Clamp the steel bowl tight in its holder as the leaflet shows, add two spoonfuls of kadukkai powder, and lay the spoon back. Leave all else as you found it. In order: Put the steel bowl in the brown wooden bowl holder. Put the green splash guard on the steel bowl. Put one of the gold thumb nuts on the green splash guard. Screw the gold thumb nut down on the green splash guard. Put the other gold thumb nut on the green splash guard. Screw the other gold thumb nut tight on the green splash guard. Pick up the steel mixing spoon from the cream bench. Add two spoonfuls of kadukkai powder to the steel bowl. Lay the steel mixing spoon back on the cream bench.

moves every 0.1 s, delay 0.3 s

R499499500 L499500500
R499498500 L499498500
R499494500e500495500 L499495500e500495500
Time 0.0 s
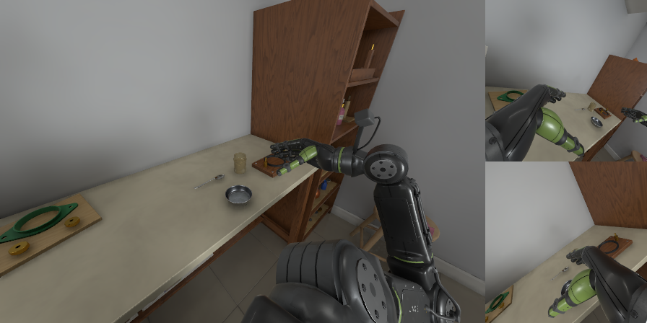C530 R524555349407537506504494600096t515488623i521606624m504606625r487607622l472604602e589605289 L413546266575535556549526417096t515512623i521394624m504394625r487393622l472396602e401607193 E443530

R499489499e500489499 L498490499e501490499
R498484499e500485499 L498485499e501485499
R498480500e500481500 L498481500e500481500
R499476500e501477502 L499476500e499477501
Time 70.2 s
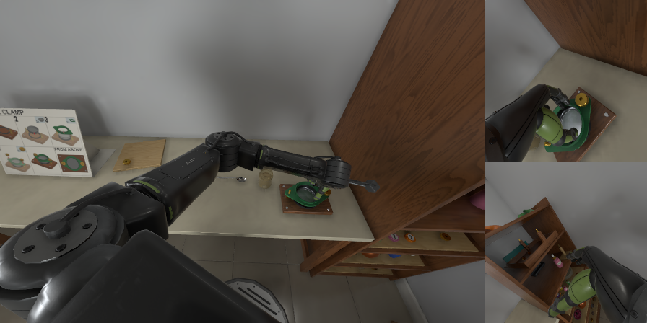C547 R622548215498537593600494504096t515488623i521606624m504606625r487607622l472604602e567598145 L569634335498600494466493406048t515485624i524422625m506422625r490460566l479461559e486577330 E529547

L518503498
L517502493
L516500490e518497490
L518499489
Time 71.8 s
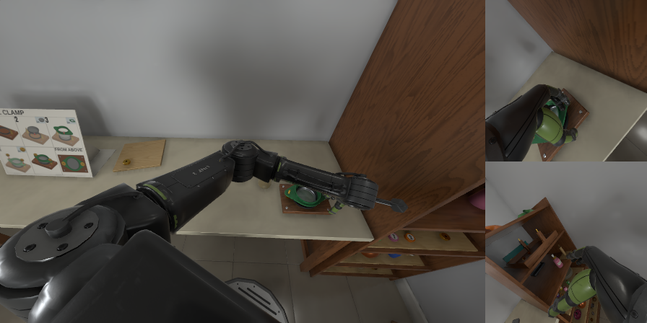C547 R622549215498537593600494504096t515488623i521606624m504606625r487607622l472604602e567599146 L577634322498600494466494406046t515485624i524422625m506427624r490460566l479461559e495579325 E529547

L508500525
L516502513
L519503501
L518502493
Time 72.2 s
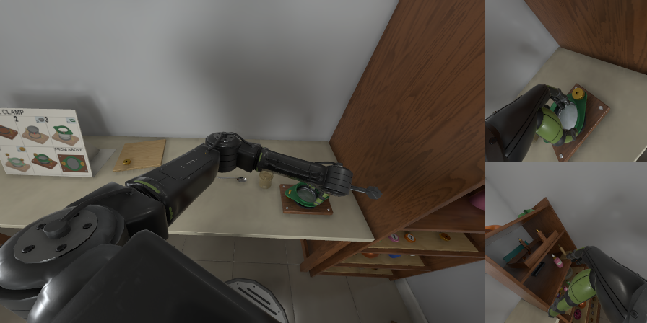C547 R622548215498537593600494504096t515488623i521606624m504606625r487607622l472604602e567599145 L569634334498600493466493406048t515485624i524422625m506422625r490460566l479461559e487577330 E529547

L516500490
L517499489
L516499488i501505500
L513500486
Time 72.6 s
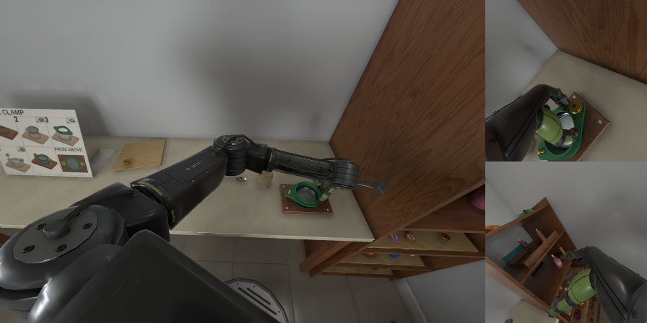C547 R622549215498537593600494504096t515488623i521606624m504606625r487607622l472604602e567599145 L577635334497600494466493406049t515485624i523419625m506422625r490460566l479461559e494578326 E529547

L508501484499501500500m501504500
L503502484i499500500m501507500e506499496
L497502482i500499500m500511499
L490501480i500499500m499514499
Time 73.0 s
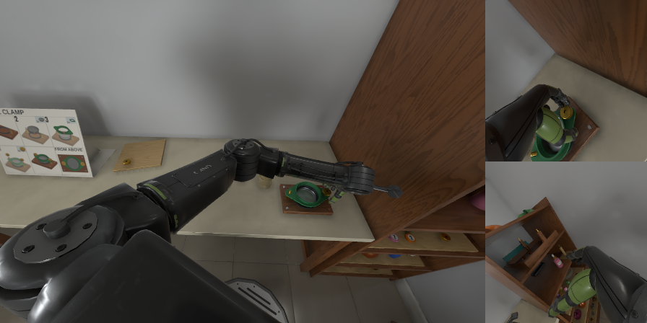C547 R622549215498537593600494504096t515488623i521606624m504606625r487607622l472604602e567599145 L583634331498600494466494406051t515485624i524422625m506415626r490460566l479461559e499577322 E529547

L480500483m498514498
L471497490m499505499
L467497502m500497500
L468498519e471497518
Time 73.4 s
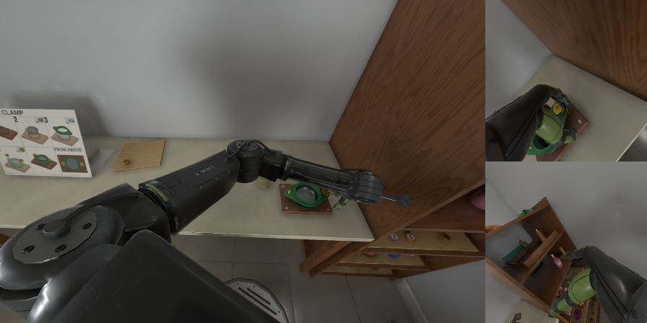C547 R622548215498537593600494504096t515488623i521606624m504606625r487607622l472604602e566598145 L581635323498600494465493406047t515485624i524422625m507424625r490460566l479461559e497578323 E529547

L478499530m500496501
L494499533
L508500525
L516502512
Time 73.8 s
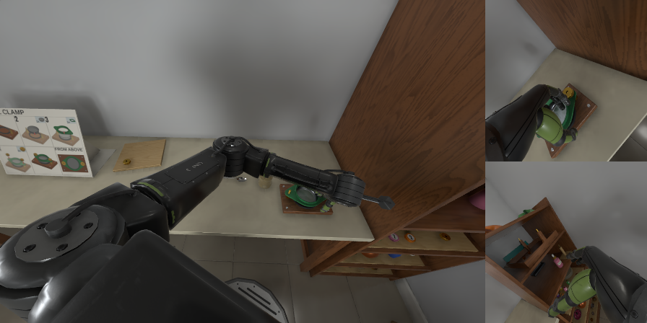C547 R622548215498537593600494504096t515488623i521606624m504606625r487607622l472604602e567599145 L569634327498600494466493406047t515485624i524422625m506423625r490460566l479461559e486578330 E529547

L519503500
L517501493
L516499490
L517499489
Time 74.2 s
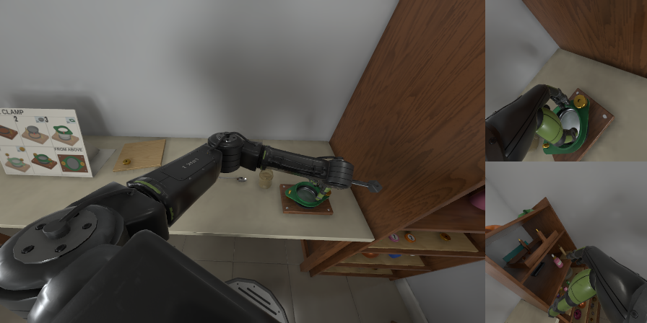C547 R622548215498537593600494504096t515488623i521606624m504606625r487607622l472604602e567599145 L573635335497600493466492406048t515485624i524422625m506422625r490460566l479461559e490577328 E529547

L516500489i501503500
L513501488
L508501485m501505499e510497494
L503502483m501507499e506499496
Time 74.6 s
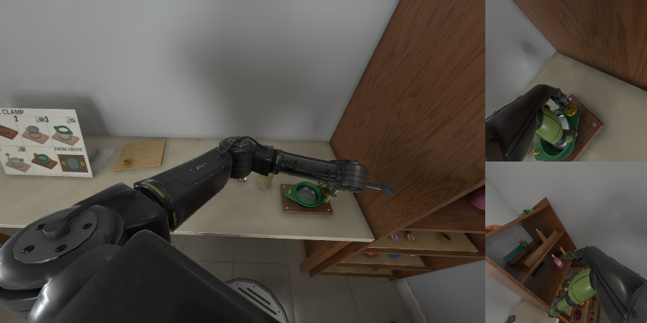C547 R622548215499537593600494504096t515488623i521606624m504606625r487607622l472604602e567599145 L580634333497600494466493406050t515485624i523421625m506418626r490460566l479461559e498577323 E529547

L498502481m501511499
L491502479m500515498
L480501482m498516498
L472496490i500499500m499504499
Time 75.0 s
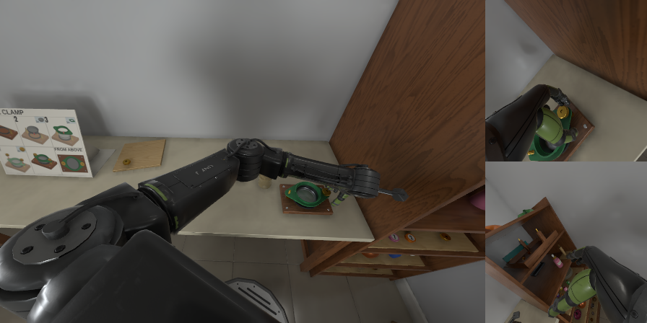C547 R622548215498537593600494504096t515488623i521606624m504606625r487607622l472604602e567599145 L584634328498600495466494406053t515485624i524422625m507412626r490460566l479461559e500576322 E529547

L467496503m500497501
L468498519m500495501
L478499530m500496501e475494515
L493499533
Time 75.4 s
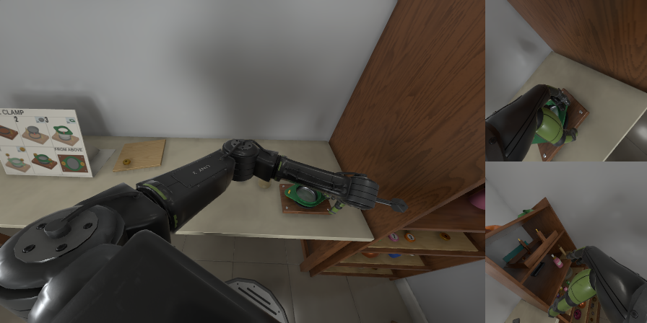C547 R622548215498537593600494504096t515488623i521606624m504606625r487607622l472604602e567598145 L575634322498600494466493406046t515485624i524422625m506427624r490460566l479461559e492578327 E529547

L507500525
L517502512
L520502501
L517501493
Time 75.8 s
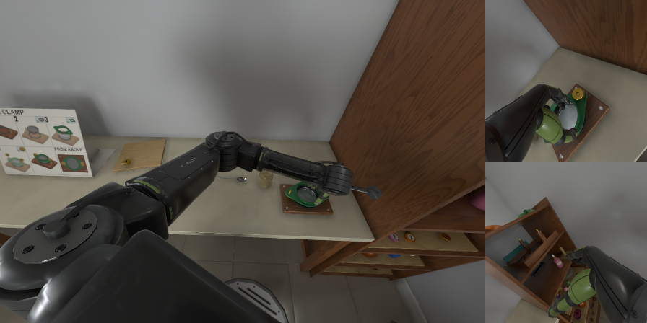C547 R622548215498537593600494504096t515488623i521606624m504606625r487607622l472604602e567599145 L569634334497600493466493406048t515485624i524421625m506422625r490460566l479461559e487577330 E529547

L516500490
L517500490i500501500
L515501489i500502500
L513500487
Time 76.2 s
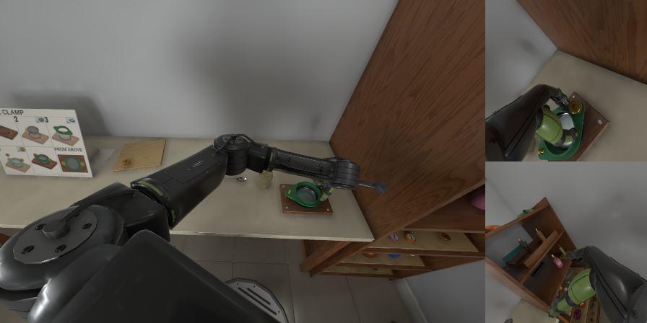C547 R622548215498537593600494504096t515488623i521606624m504606625r487607622l472604602e567599145 L577635334497600494466493406049t515485624i524420625m506422625r490460566l479461559e494577326 E529547

L508501485m501505499
L503501484m501508499
L497501481m500511498e501500499
L491501479m499514498
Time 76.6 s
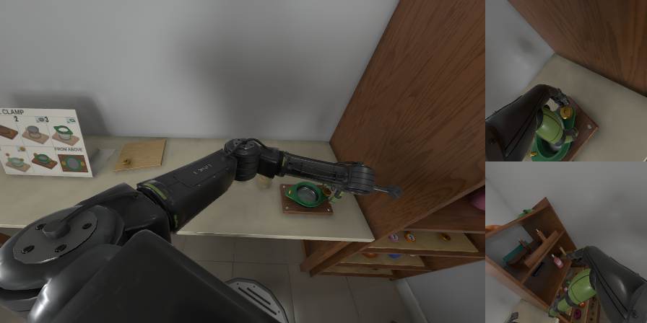C547 R622548215498537593600494504096t515488623i521606624m504606625r487607622l472604602e567599145 L583634330497600494466494406051t515485624i524422625m506415626r490460566l479461559e499577322 E529547

L480500483m498515498
L471497490m499504500
L467497503m500497501
L468498519m500495501
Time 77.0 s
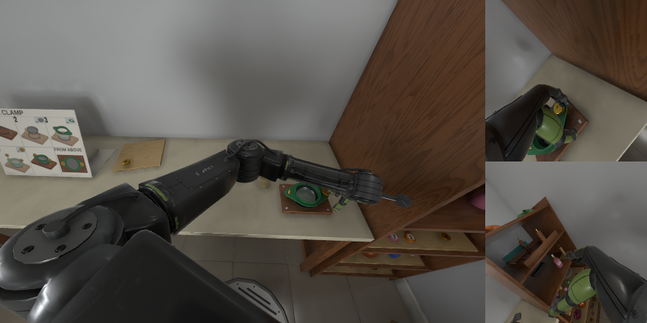C547 R622548215498537593600494504096t515488623i521606624m504606625r487607622l472604602e566599145 L581635323498600494465493406047t515485624i524422625m507424624r490460566l479461559e497578323 E529547

L478499530i500499500e476496514
L494499532e490494507
L503499525e499495502
L503499511e502497500
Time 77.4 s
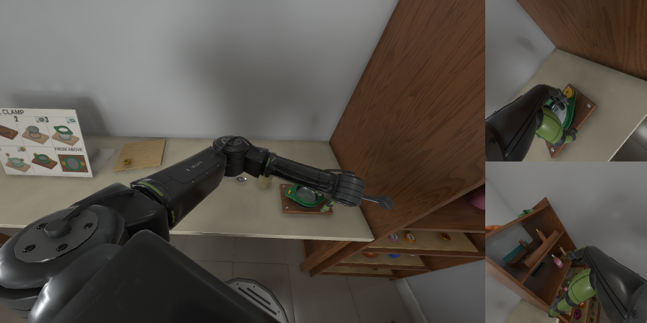C547 R622548215498537593600494504096t515488623i521606624m504606625r487607622l472604602e567598145 L569634327498600494466493406047t515485624i523422625m506422625r490460566l479461559e486578330 E529547

hold
hold
hold
hold
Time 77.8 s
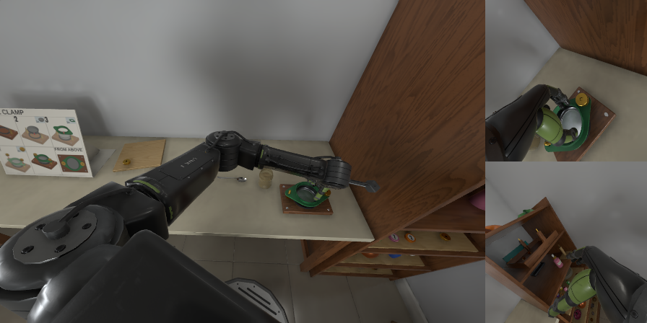C547 R622549215498537593600494504096t515488623i521606624m504606625r487607622l472604602e567599145 L569634335497600493466493406048t515485624i524421625m506422625r490460566l479461559e486577330 E529547

L508502501
L516503501
L519502496
L517501491
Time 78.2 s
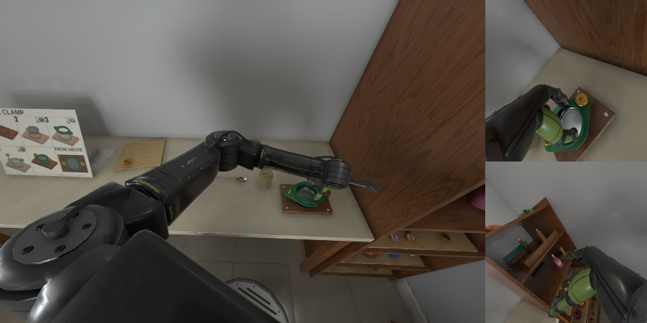C547 R622549215498537593600494504096t515488623i521606624m504606625r487607622l472604602e567599145 L570634335497600493466493406048t515485624i524421625m506422625r490460566l479461559e487577330 E529547

L516499489
L516500489i501501501
L515500489
L512500486
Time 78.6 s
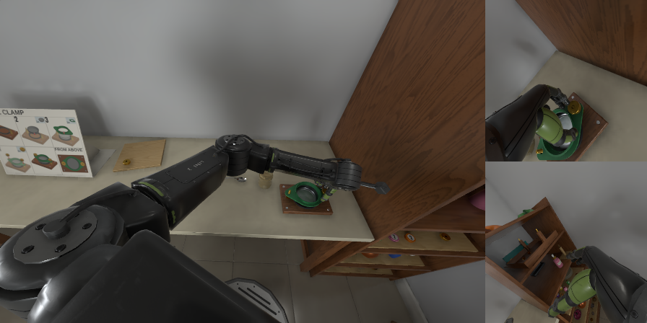C547 R622549215498537593600494504096t515488623i521606624m504606625r487607622l472604602e567599145 L578635334497600494466493406049t515485624i523420625m506422625r490460566l479461559e495577325 E529547

L506500484m502507500
L501501482m502510499
L495501480m501514498e500501500
L488501478m500518497e495501503
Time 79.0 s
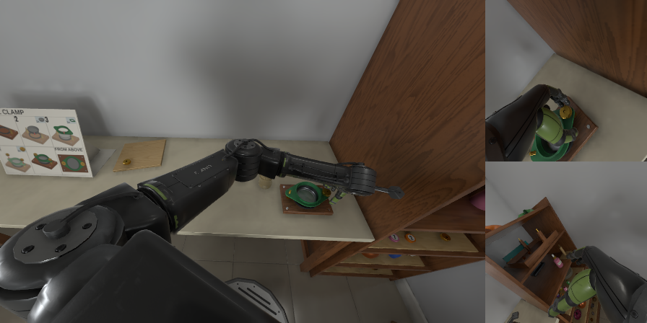C547 R622549215498537593600494504096t515488623i521606624m504606625r487607622l472604602e567599145 L583634330497600494467494406052t515485624i524422626m505413626r490460566l479461559e500577321 E529547

L477499481m498524496
L467498488m496532495
L460498504m493541495
L459497519m487550494
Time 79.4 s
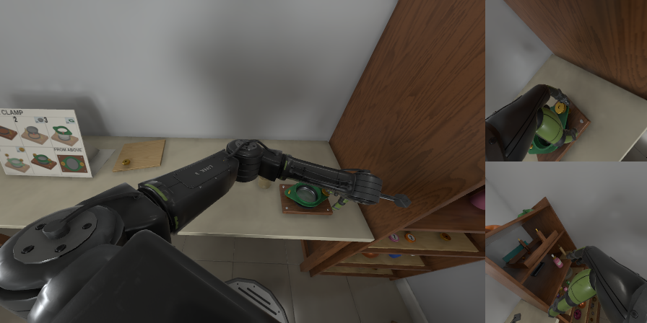C547 R622549215498537593600494504096t515488623i521606624m504606625r487607622l472604602e566599145 L581634324498600495465495406060t515485624i524422626m512399626r490460566l479461559e496577323 E529547

L467497531m482554493
L503497487499502498500t500507500i500492499m486551492 B500500500
Lm498494501
L515501486500501499500m501476506
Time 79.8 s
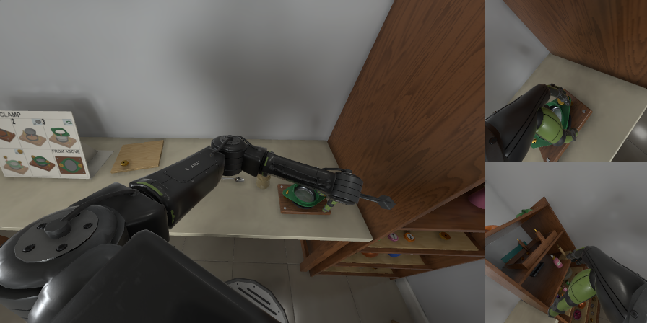C547 R620549215498537593600495504096t515488623i521606624m504606625r487607622l472604602e563599145 L567634329498600493462493408051t515485624i524423626m510415626r490460566l479461559e481578330 E529547

Li500498500m501477506
Lm501487502
hold
L496496501500497499500t500492500i500506500m500505500
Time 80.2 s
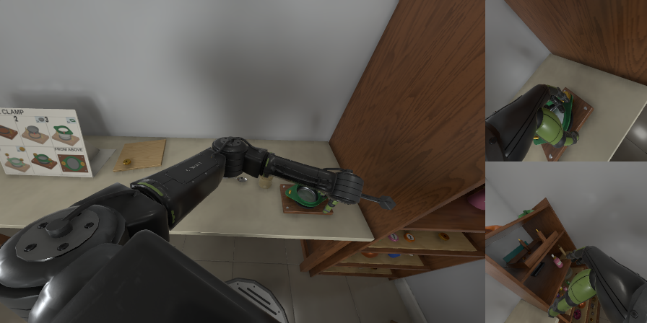C547 R622549215498537593600494504096t515488623i521606624m504606625r487607622l472604602e567599146 L575634324501600493459494409058t515492624i524414625m506423624r490460566l479461559e490579328 E529547

L498492501501490497500t500493500m500505500e505498498
L501490504501484495500t500494500i500505500m500505500e507497497
L504492511501481494500t500496500i500505500m500505500
L506496518502481494500t500496500i500502500m500502500
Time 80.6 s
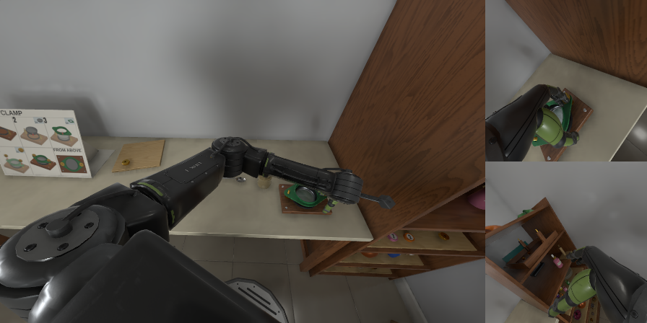C547 R622548215498537593600494504096t515488623i521606624m504606625r487607622l472604602e567599145 L574633324502600493462494408055t515488624i524417625m506418625r490460566l479461559e490579327 E529547

L506500521502481494500t500499500i500502500m500502500
L506503520501481494500t501495500i500503500m500503500
L505505518501481494500t500501500i500502500m500501500
L504507514502481494500t500501500
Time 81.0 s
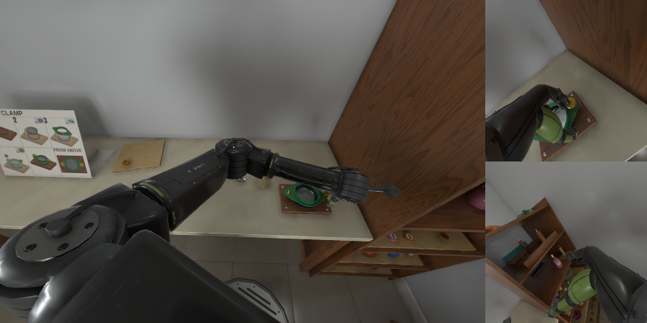C547 R622549215498537593600494504096t515488623i521606624m504606625r487607622l472604602e566599145 L577631329511599496485498401046t515483624i524422625m506423625r490460566l479461559e492579326 E529547

L502507508502481494500
L500505503502484495500e510503491
hold
L499499501501498499500
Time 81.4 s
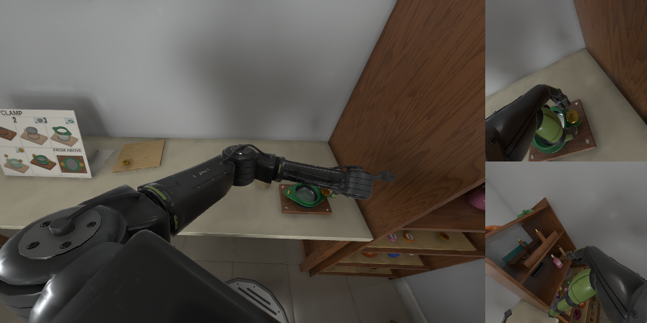C547 R622549215498537593600494504096t515488623i521606624m504606625r487607622l472604602e567599145 L580634337521598503517499402043t515482624i524424625m506424625r490460566l479461559e498583320 E529547

hold
L499500500500500500500
hold
L499501499t500498500i500501500m500501500
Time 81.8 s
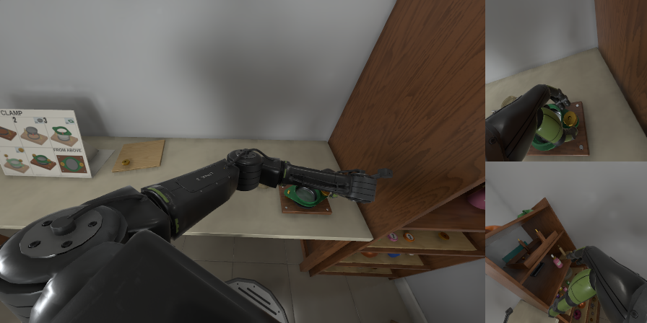C547 R622549215498537593600494504096t515488623i521606624m504606625r487607622l472604602e567599145 L580635338524597507528500404044t515483624i524424625m506424625r490460566l479461559e499583319 E529547

L499504500t501493499i500503500m500503499r500500498l500499499
L499507500t500498500i500501500m500501500r500501500l500500501
L499507500t500501500r500500501l500500501
L499505500i500499500r500500501
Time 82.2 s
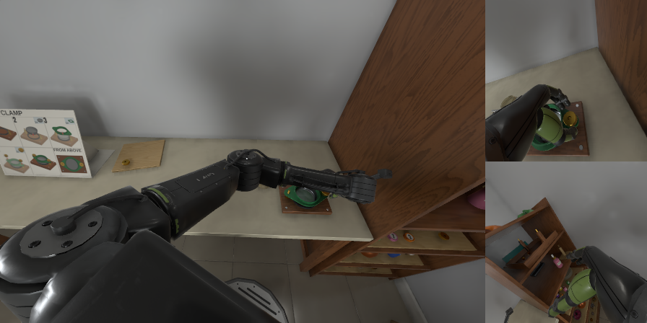C547 R622549215498537593600494504096t515488623i521606624m504606625r487607622l472604602e567599145 L580636337523597507528500404040t515480624i524425625m506425625r490460566l479461559e500583319 E529547

hold
hold
hold
Lt500491500i500509500m500509500
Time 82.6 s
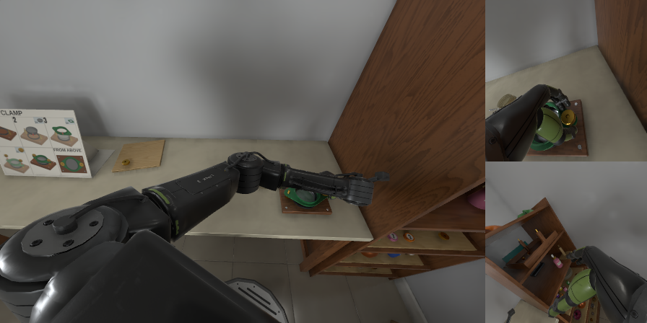C547 R622549215498537593600494504096t515488623i521606624m504606625r487607622l472604602e567599145 L580638337523597507528500404041t515481624i524425625m506425625r490460566l479461560e500584318 E529547

Lt500488500i500511500m500512500
Lt500489500i500512500m500512500
Lt500498499i499500499m500500499
Lt502482494i498505498m500506496r500500498l500500498
L499500500t503467487i498512495m499513493r500500497l501500497
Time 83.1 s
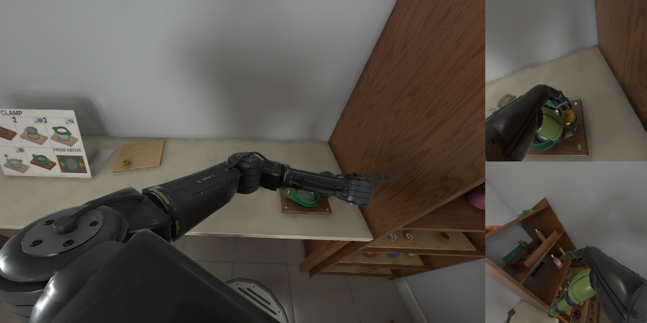C547 R622549215498537593600494504096t515488623i521606624m504606625r487607622l472604602e567599145 L580638337523597507528500404026t515475625i524434626m506433626r490460566l479461560e500584318 E529547

L498499501500503500500t504463484i498516494m499517492r500500497
L498499501500510500500t503463484i498519494m499519492r500500497l501499497
L498499502500516500500r500500497
L497499502500518500500i497517494r500500497l500500498
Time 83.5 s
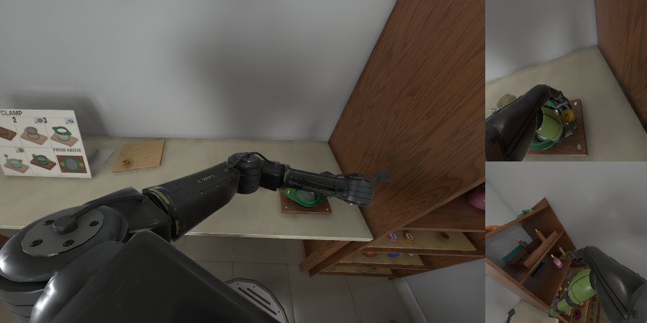C547 R622549215498537593600494504096t515488623i521606624m504606625r487607622l472604602e566599145 L580638337524597506526500403023t516472624i524435624m505433624r490460563l479461557e499585319 E529547

L497499502500519500500i497516494r500500497l500500498
L498499502500519500500e484495513
L498499502500519500500t500463483m501517493r500499497l500499498
L498499502500519500500
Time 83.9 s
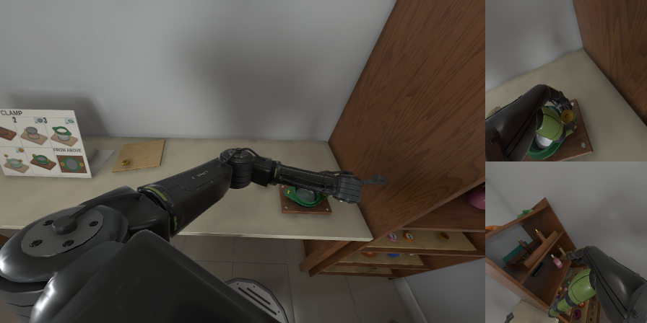C547 R622549215498537593600494504096t515488623i521606624m504606625r487607622l472604602e567599145 L580638337524597500501500400022t518473624i523436625m505435624r490460560l479460554e492584323 E529547

L498499502499519500500
L498499503500519500500t499463483r500499499l500499499
L499499503500519500500
L499499503500519500500
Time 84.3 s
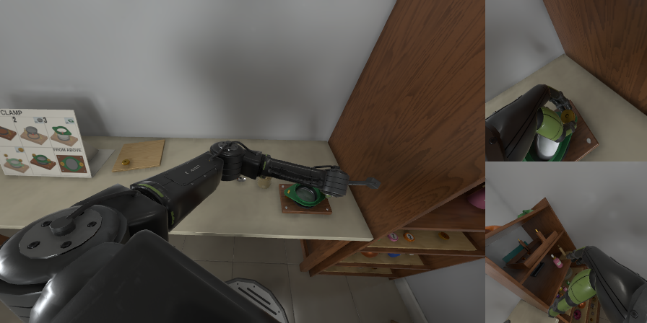C547 R622548215498537593600494504096t515488623i521606624m504606625r487607622l472604602e567599145 L580638337523597493474500403022t518473624i524436625m506435624r490459557l479459552e486582328 E529547

L499499503500519500500r499499499l500499499e489492507
L499499503500520500500
L499499503500517499500
L500499502500509499500t497462483m500515493r500499500
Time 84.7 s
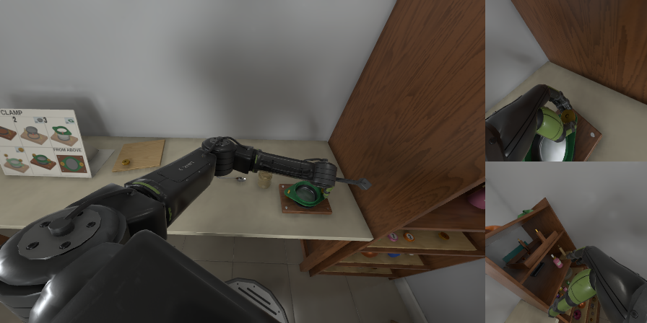C547 R622548215498537593600494504096t515488623i521606624m504606625r487607622l472604602e567599146 L581638337520597488449500414022t518473624i524436625m506435624r490458556l478458551e481581331 E529547

hold
hold
L500499501500493500500t497476492i499510497m500509497
L499499500500486500500t499496499i500502500m500502500
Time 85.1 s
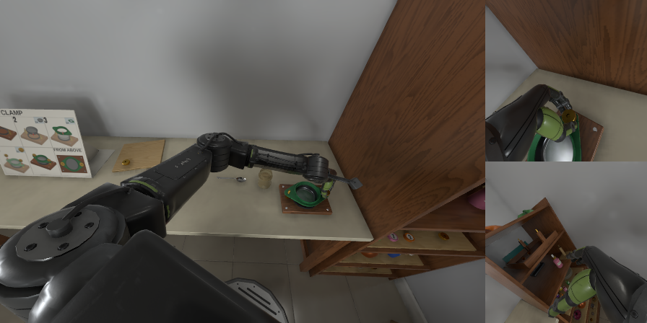C547 R622549215498537593600494504096t515488623i521606624m504606625r487607622l472604602e567599145 L580638338519597485437500422022t519473624i524436625m506436624r490457556l478458551e479580332 E529547

L499499500500482499500t500502500i500498500m500498500
L499499500500481499500t501503500i499496500m500497500e512504494
L499499499500481499500t501505500i499493500m500494500r500501501l500501501
L499499499500482500500t499504499i500493500m500494500r500500503l501502504
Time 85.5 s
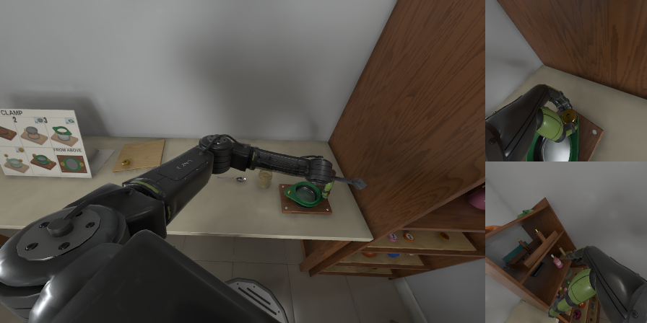C547 R622549215498537593600494504096t515488623i521606624m504606625r487607622l472604602e567599145 L580638338521597488451500413026t518476624i524435625m506435625r490457556l478458551e481581331 E529547

L499499499500482500500t497502500i500497501r500502505l500501503
L499499499500482500500t497500500m500498500r500501503l501502505
L499499499500481500500t498499500i500501500m500500501r500502504l500500503e517501490
L499499498500481500500m500500501r500502503l500500503
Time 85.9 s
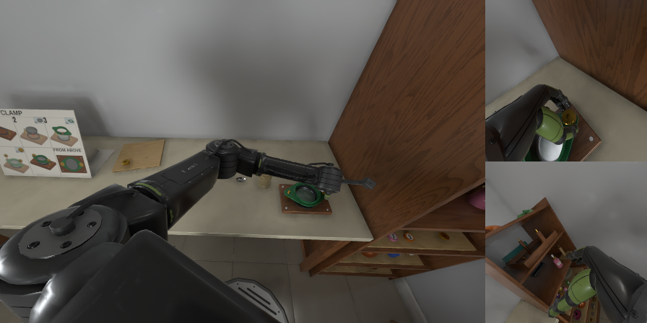C547 R622549215498537593600494504096t515488623i521606624m504606625r487607622l472604602e567599145 L580638338524597494477500403038t517480624i524427625m506428624r490458559l478459554e486583327 E529547

L499499499500482500500t500499500r500501503l500500502
L499500499500482500500t500499500r500500502
L499499499500481500500
L499499498500482500500r500499502l501500501
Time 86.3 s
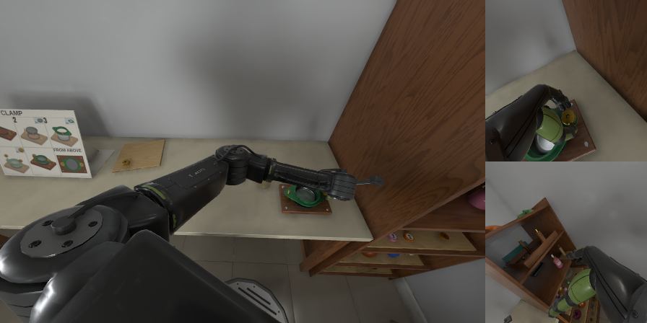C547 R622549215498537593600494504096t515488623i521606624m504606625r487607622l472604602e567599145 L580638338525597501505499400036t515480624i524428625m506428625r490461564l478460558e493584323 E529547

L499499499501489500500
hold
Ll500501501
hold
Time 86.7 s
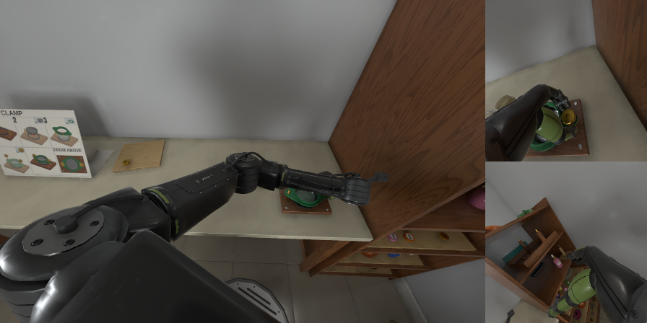C547 R622549215498537593600494504096t515488623i521606624m504606625r487607622l472604602e566599145 L580638337524597507528500404036t515479624i524428625m506428625r490460566l479460559e499585318 E529547

hold
hold
Lt500489500i500511500m500512500
hold
Lt500490500i500505500m500506500
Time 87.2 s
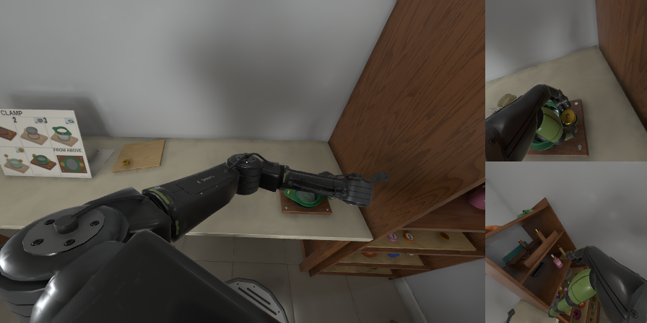C547 R622549215498537593600494504096t515488623i521606624m504606625r487607622l472604602e567599145 L580638337524597507528500404036t515479624i524428625m506428625r490460566l478461560e499585318 E529547

L499500500499500500500t500492498i499503499m500504498
Lt502477492i498510496m499512494r500500497l501500498
Lt504464484i497518493m499519490l501500497
L499499500500504500500t504461482i497519493m499521490r500500497
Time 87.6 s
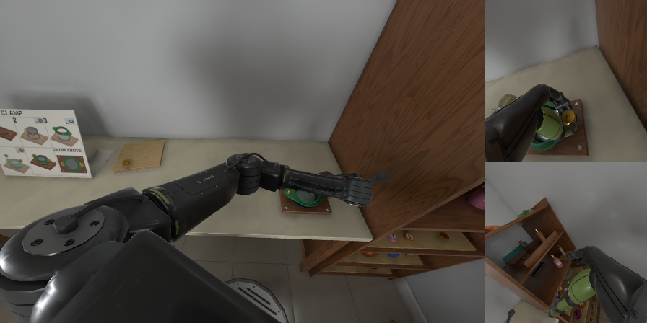C547 R622549215498537593600494504096t515488623i521606624m504606625r487607622l472604602e567599145 L580638338524597507528500404026t515475625i524435626m506434627r490460566l478461560e499585318 E529547

L499499501500512500500t504461482i497520493r500500497l501500497e491497509
L498499501500517500500r500500497
L498499501500518500500r500500497l501500498
L499499501500519500500t500461482r500500497l500500498
